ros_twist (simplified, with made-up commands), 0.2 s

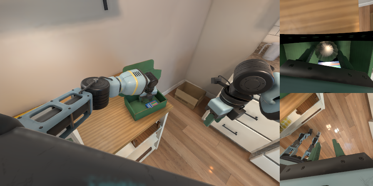R 386 -190 225, 1 0 -100, 57 -82 0, 40. L 614 115 21, 18 11 -98, 49 -87 -1, 74. Base. Head 15 44. Camera 95 21 593, 69 19 -70, 26 -97 0

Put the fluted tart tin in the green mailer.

right_twist: {linear: {x: 0.000, y: 0.000, z: 0.000}, angular: {x: 0.00, y: 0.00, z: 0.00}}
right_gripper: {position: 0.040}
left_twist: {linear: {x: 0.000, y: 0.000, z: 0.000}, angular: {x: 0.00, y: 0.00, z: 0.00}}
left_gripper: {position: 0.081}
cmd_vel: {linear: {x: 0.000, y: 0.000}, angular: {z: 0.00}}
head: {pan: 0.00, tilt: 0.00}
